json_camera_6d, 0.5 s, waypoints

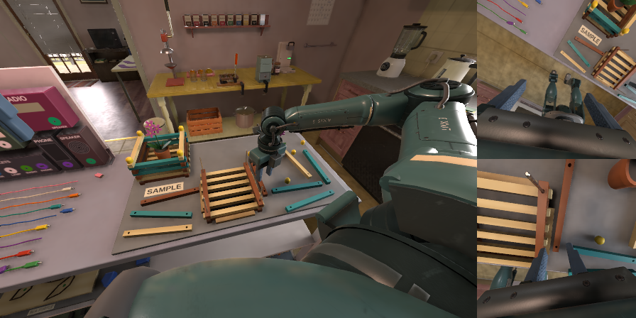R 88 54 554, -1 73 69, 83 -38 41, 36. L -322 -15 173, 0 73 68, 85 -36 38, 110. Base. Head -31 43. Camera 513, 0 -73 -68
{"right": {"position": [0.088, 0.054, 0.554], "rotation": [-0.563, -0.569, 0.599, 0.826, -0.382, 0.414], "gripper": 0.036}, "left": {"position": [-0.322, -0.015, 0.173], "rotation": [-0.521, -0.583, 0.623, 0.853, -0.356, 0.381], "gripper": 0.110}, "base": [0.000, 0.000, 0.000], "head": [-0.548, 0.750]}

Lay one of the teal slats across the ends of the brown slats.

{"right": {"position": [0.157, 0.079, 0.538], "rotation": [-0.932, -0.245, 0.268, 0.363, -0.634, 0.683], "gripper": 0.036}, "left": {"position": [-0.322, -0.015, 0.173], "rotation": [-0.521, -0.583, 0.623, 0.853, -0.356, 0.381], "gripper": 0.110}, "base": [0.000, 0.000, 0.000], "head": [-0.550, 0.750]}
